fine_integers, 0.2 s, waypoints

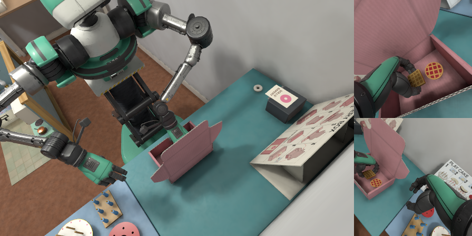R 506 -240 944, 0 18 -98, 94 34 7, 32, tips 15 24 124, 23 70 125, 6 70 126, -10 40 66, -21 39 60. L 517 5 779, 1 -1 -100, -100 0 -1, 44, tips 15 -14 124, 23 -73 125, 7 -73 125, -10 -42 57, -22 -41 52. Camera 921 -145 1633, -53 23 -82, 60 78 -17
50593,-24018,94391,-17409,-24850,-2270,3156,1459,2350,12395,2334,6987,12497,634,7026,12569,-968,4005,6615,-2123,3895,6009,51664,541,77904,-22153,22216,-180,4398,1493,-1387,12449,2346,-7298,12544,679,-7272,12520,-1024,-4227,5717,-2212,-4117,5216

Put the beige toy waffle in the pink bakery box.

50605,-23998,94400,-17405,-24851,-2271,3181,1449,2377,12390,2335,7041,12498,633,7021,12572,-972,4008,6594,-2124,3921,5925,51550,528,75965,-22154,22209,-226,2873,1490,-2303,12361,2354,-6806,12502,642,-6793,12393,-1057,-4164,5686,-2108,-4037,5190
